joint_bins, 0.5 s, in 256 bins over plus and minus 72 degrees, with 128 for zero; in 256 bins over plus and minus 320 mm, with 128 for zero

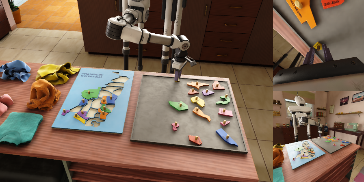R joints 0 100 -103 129 -90 74 44, 413 332 817, 0 0 -100, 99 -10 0, 28. Torso joints 604. Base. Camera 1524 566 1631, -70 -32 -64, -41 91 1

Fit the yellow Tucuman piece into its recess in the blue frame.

128 128 127 128 127 128 128 1 128 128 128 128
